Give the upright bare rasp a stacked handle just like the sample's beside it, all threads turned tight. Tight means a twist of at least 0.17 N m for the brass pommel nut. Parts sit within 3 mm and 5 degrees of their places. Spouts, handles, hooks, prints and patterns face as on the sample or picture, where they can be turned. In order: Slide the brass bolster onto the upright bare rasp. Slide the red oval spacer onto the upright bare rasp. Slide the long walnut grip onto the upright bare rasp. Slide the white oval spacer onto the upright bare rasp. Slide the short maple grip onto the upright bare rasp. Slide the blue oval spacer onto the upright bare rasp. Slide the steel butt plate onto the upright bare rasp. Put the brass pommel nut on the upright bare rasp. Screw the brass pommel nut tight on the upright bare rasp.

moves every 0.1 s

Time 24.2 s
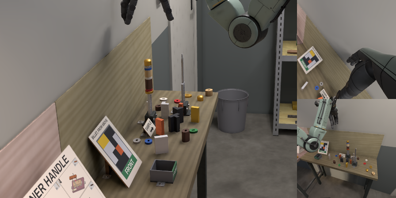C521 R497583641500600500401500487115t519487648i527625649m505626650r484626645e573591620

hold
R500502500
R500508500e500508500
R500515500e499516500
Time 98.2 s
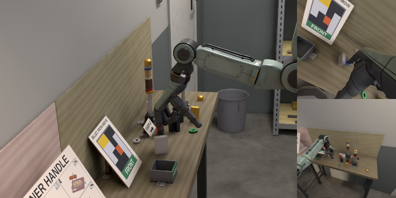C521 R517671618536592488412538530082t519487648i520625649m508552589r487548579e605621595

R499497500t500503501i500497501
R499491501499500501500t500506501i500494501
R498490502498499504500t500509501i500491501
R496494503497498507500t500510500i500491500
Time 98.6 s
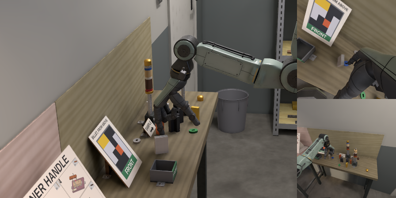C521 R516668619534593487411536528071t520494649i520617650m508552589r487548579e606621596

R494500504495498509500t500510500i500491500
R493504505493498511500t500510500i500490500
R492508506491496513500t500510500i500490500
R491511507491496514500t500510496i500490494
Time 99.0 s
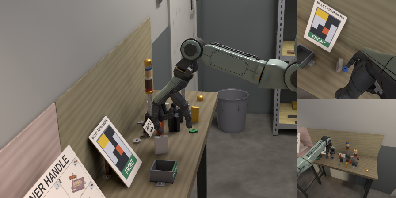C521 R513670620519596478405523521052t520507649i520604650m508552589r487548579e609621596

R491514507491496513500t500510489i500490488
R491516505491495513500t502510484i502491484
R491516504492496512500t501506488i502492487
R491516503493497509500t502506491i502491493
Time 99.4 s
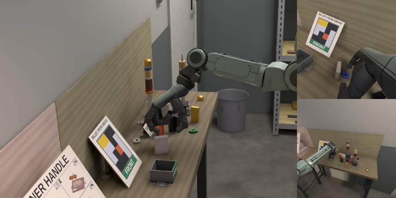C521 R508676622502594467401507512031t521521634i522590633m508552589r487548579e610621597

R493516502494497507500t501507495i501497498
R496516501497498504500t501504497i501497500
R499512501499499502500i500498500
R500505500
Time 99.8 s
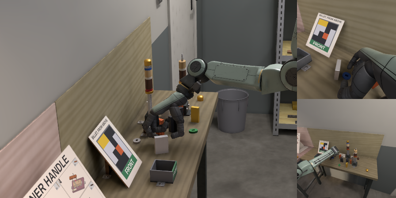C521 R505683623497592461400500509023t522526629i523585631m508552589r487548579e608621599

Rt500503500
Rt500502499i500498499
Rt500502500i500501500
R497501500i500501500
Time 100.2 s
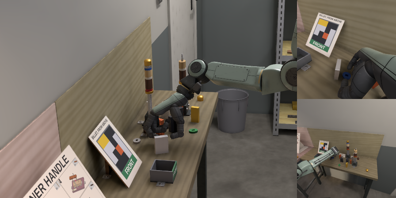C521 R505683623497592461400500509020t523528628i523583630m508552589r487548579e608621599

R492502500
R490504500
R491506501
R495509501
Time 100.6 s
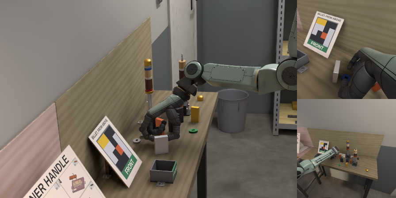C521 R502685623497592461400500509020t523529629i523584630m508552589r487548579e605620600

R499514500
R500515500
R500510500
R500505500
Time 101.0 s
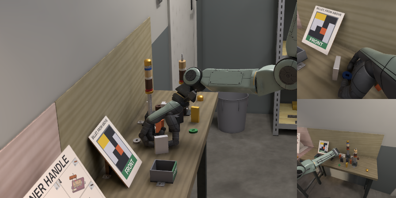C521 R501690623497592461400500509020t523529629i523584630m508552589r487548579e604620601

R500502500500501500500
hold
hold
Rt499503500i500497500
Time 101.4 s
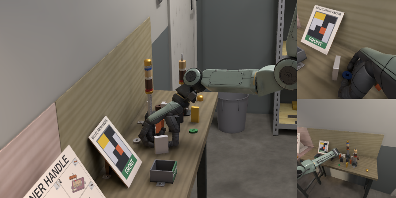C521 R501691623497592461400500509020t523529629i523584630m508552589r487548579e604620601

Rt500505500i501495500
hold
Ri501495500
Ri500495500
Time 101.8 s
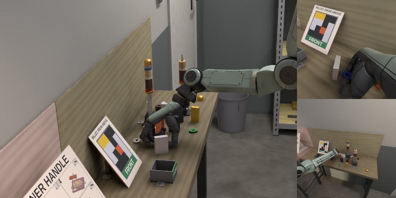C521 R501691623497592461400500509013t523533629i524579630m508552589r487548579e604620601

Rt499502500i500496500
Rt499503500i500495500
Rt499501499i500498499
Rt500504498i501495498m500500497r500501497
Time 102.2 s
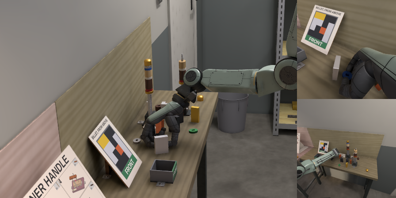C521 R501691623497592461400500509010t522534628i524575630m508552589r487548579e604620601

Rt501509496i502492495m500500496r500500496
Ri502491496m500500496
Rt500509497m500500496r500500497
Rt500505499i501493498m500500496r500500497
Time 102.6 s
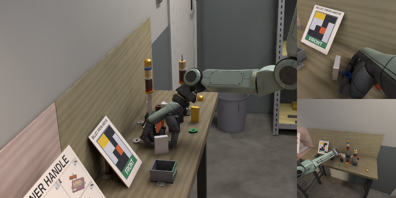C521 R501691623497592461400500509009t523535628i524575630m508552583r487548574e604620601

Ri500494498m500500496r500500497
Rt500506498i501493497m500500496r500501497
R500497500t500507497i501491496m500500496r500501497
R501490502t501509496i502490495m500500497r500501497
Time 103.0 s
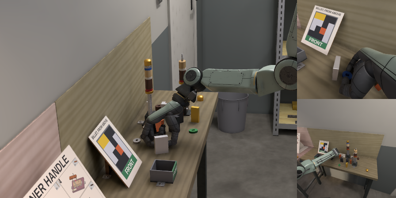C521 R502690623497592461400500509009t523535629i524575631m508552578r487549570e604620601

R503480507t500505498i501493497m500501497r500501497
R506470513500501501500t500504498i501494497
R509463520500502501500m500501499r500502499
R511459527500502501500t500506498i501493497r500502499
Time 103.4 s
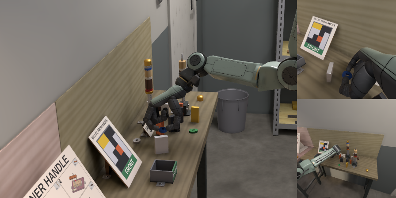C521 R505675630494592462401499512010t523535629i524575631m508554576r486551568e606620601

R512458531500502501500t500507497i501492496
R513459533500502501500t501508497i502491496
R514461534500503500500t501509496i502490495
R514461535500503500500t500510496i502489495
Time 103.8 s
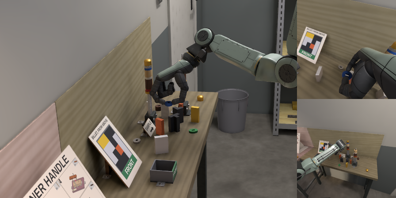C521 R511658645491592463401497516010t523535629i524575631m508554576r486552567e606620604

R513461536500503500500
R513463537500503500500
R512464538501503500500
R511465539501503500500
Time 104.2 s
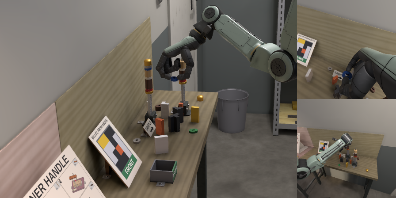C521 R517641661488593464402496521010t523535629i524575631m508554576r486552567e603618613

R511467541500503499500
R511470544500503498500
R510474545500504498500
R510478547499504498500t501509496i502490495
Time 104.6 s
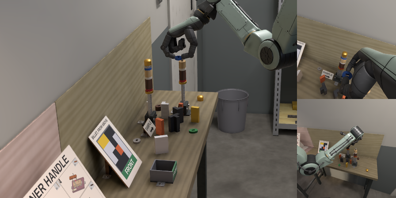C521 R521630678488593464403497526010t522535629i524575631m508554576r486552567e598613627

R510485544499504498500t500506498i501493497
R509493538499503498500t501504498i501494497
R506501528499502499500t500506498i501493497
R503507516499502499500t501507497i502492496
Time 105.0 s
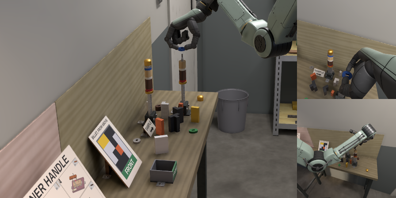C521 R525627696488592462405501530010t523535629i524575631m508554576r486552567e596607639

R501508506t501508496i502491495
Rt500507497i501492496
Rt500504498i501494497
R500500500
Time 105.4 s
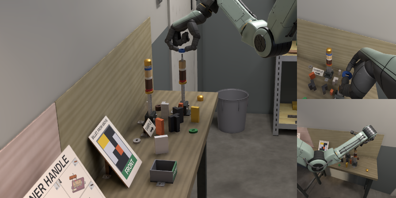C521 R526628696489592462405501531010t523535629i524575631m508554576r486552567e596606640

hold
R500501500501499499500
R500501500501497498500
R500502500500497498500
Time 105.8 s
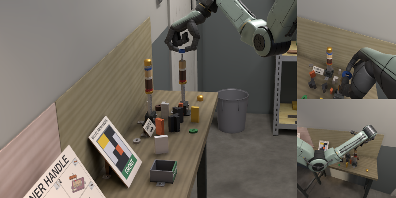C521 R526629697491592463404503529010t523535629i524575631m508554576r486552567e596606640

R500503500500498499500
R500505500500499499500
R500506500
R500506500
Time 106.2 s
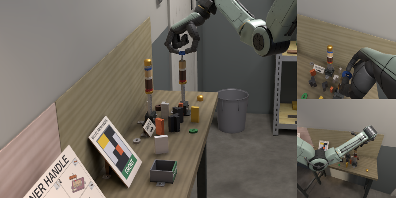C521 R526631697493592462404504527010t523535629i524575631m508554576r486552567e595606641

R500508499
R500509499
R500510499
R500510500
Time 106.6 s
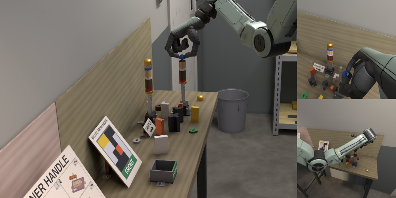C521 R526635696493592462404504527010t523535629i524575631m508554576r486552567e596606640

R500509500
R500507500
hold
hold
R500500500t500503499i500495498
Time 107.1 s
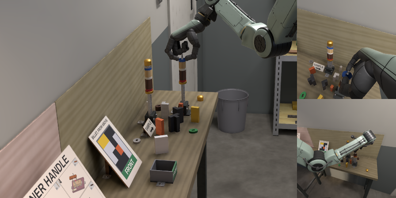C521 R526637697493592462404504527010t523535629i524575630m508554576r486552567e596607639

Rt500501500i500498500
R500499500t500499500i500501500
hold
R500499500t500499500i500501500
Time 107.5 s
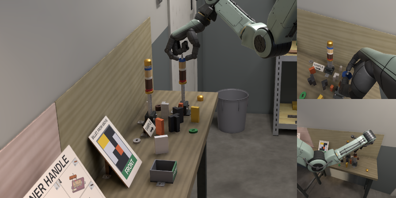C521 R526637697493592462404504527011t523534629i524576631m508554576r486552567e596607639

R500498500t500499500i500501500
Rt500496500i500503499
R500496499t500493501i499508500m500499504r500498503
R500489497502499498500t499491500i498510500m500499508r500497507
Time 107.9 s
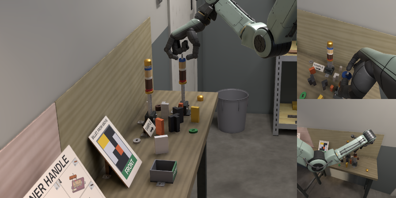C521 R526636697493592462404504527018t523530629i524580630m508553577r487551568e596607639

R499482492503499496500t498491503i498511502m500498509r500497508
R498480482506498494500t495491509i497510507m500500507r500499507
R498483472509497491500t496491514i498510512m500500505r500500505
R498494461510497490500t498492513i498510515m500501503
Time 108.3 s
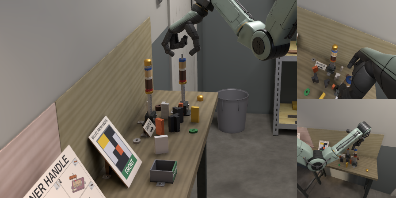C521 R526629690503596471404510525037t519517639i520595639m508552587r487549578e593608635

R496505453510498491500t502491509i500508511m500500502r500500502
R494516451509499493500t502489505i500508505
R491523453508499494500t503488502i500509501
R488527456506499494500t502489501i500511501
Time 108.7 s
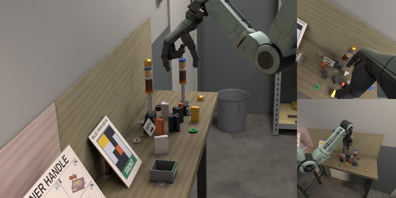C521 R524633672513598484405517526054t520506649i520606650m508552589r487549579e595615618

R484529458506500494500t501489500i500511501
R480530460505500494500t497489499i500510499
R476531462505499494500t497491498i500508498
R474531465505499493500
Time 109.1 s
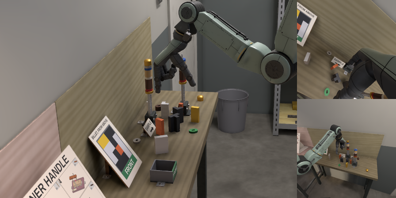C521 R514648652525597494407525527077t520490648i519619650m508552589r487549579e595617607

R473531466504500493500
R471531467504500494500t500499500
R471530469504499494500
R474528473503499495500
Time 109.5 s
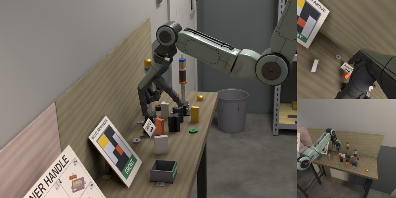C521 R502661638536593501410534528081t519487647i519622649m508552589r487549579e588616603

R479525479502500496500
R487520486501500497500
R493515493501500499500
R497509497
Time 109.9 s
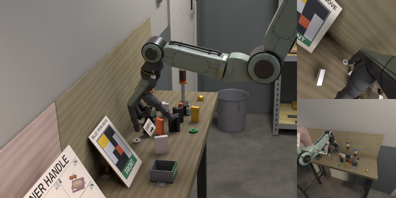C521 R496671631542591503413539529081t519487647i519622649m508552589r487549579e582614602

hold
hold
hold
hold
hold
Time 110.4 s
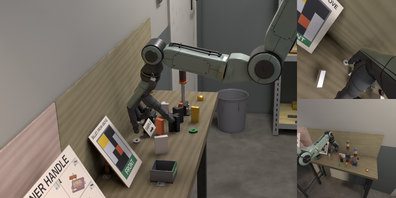C521 R496672631541591503412538529081t519487647i519622649m508552589r487549579e582614602

hold
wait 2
R500505500
R500510500
R499511500
